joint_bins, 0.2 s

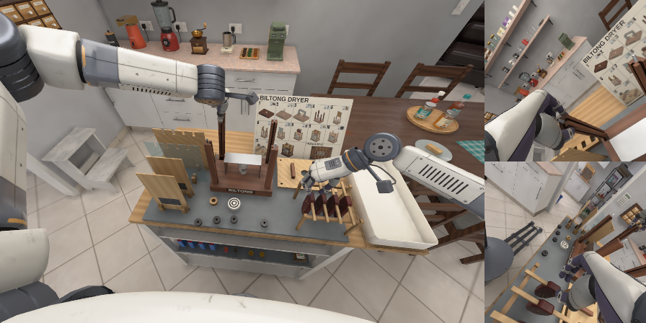R joints 59 60 -69 107 102 -64 -52, 458 -195 184, 0 0 -100, 0 100 0, 22, tips 15 28 124, 24 65 125, 6 65 125, -10 40 66, -22 39 60. L joints 115 30 -121 101 57 -62 81, 643 137 316, 16 16 -97, -99 2 -16, 7, tips 16 -30 124, 17 -60 125, 7 -45 63, -10 -43 56, -22 -42 51. Torso joints 864. Base. Head 6 50. Camera 127 8 691, 64 7 -76, 11 -99 0

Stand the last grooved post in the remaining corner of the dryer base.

128 128 128 128 128 128 129 57 128 128 128 128 128 128 128 128 128 128 128 128 128 128 128 126 123 127 132 121 121 137 0 128 128 128 128 128 128 128 128 128 128 128 128 128 128 128 128 128 128 128 128 128
